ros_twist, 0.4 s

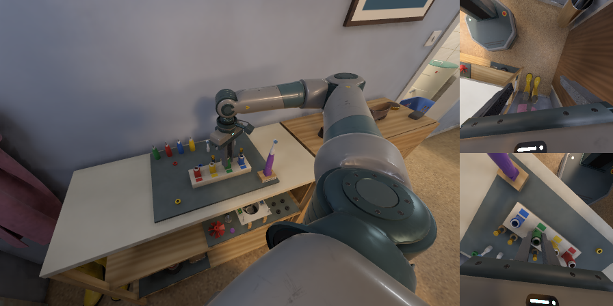R 472 -392 76, 0 0 -100, -10 99 0, 24. L 470 479 257, 0 0 -100, 0 100 0, 128. Base. Head -44 44. Camera 113 -57 598, 51 -50 -70, -70 -72 0

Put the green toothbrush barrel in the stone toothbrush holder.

right_twist: {linear: {x: 0.001, y: -0.001, z: -0.011}, angular: {x: 0.00, y: 0.00, z: 0.00}}
right_gripper: {position: 0.000}
left_twist: {linear: {x: 0.000, y: 0.000, z: 0.000}, angular: {x: 0.00, y: 0.00, z: 0.00}}
left_gripper: {position: 0.128}
cmd_vel: {linear: {x: 0.000, y: 0.000}, angular: {z: 0.000}}
head: {pan: 0.00, tilt: 0.00}
